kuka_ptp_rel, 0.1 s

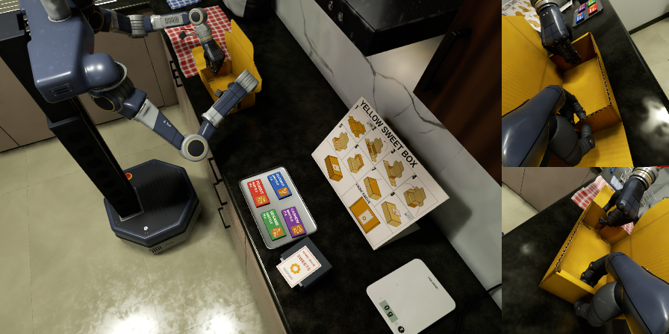R joints 40 52 -62 77 77 -85 -63, 509 -138 41, 4 -2 -100, 7 100 -2, 18, tips 14 27 123, 23 59 123, 6 60 123, -10 43 51, -22 42 50. L joints 36 53 -66 79 78 -78 -44, 495 81 42, -9 -4 -100, -24 97 -2, 0, tips 18 -36 106, 19 -50 107, 6 -45 63, -10 -43 55, -22 -42 51. Torso joints 598. Base. Camera 129 -1045 1067, 24 48 -84, 90 -44 0

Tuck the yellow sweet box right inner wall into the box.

R: PTP_REL {A1 -0.13, A2 -0.05, A3 0.13, A4 -0.47, A5 0.29, A6 -0.04, A7 -0.22}
R: GRIP(14.0)
R: SET_ring({ring_x 0.0, ring_y 0.0, ring_z 1.1})
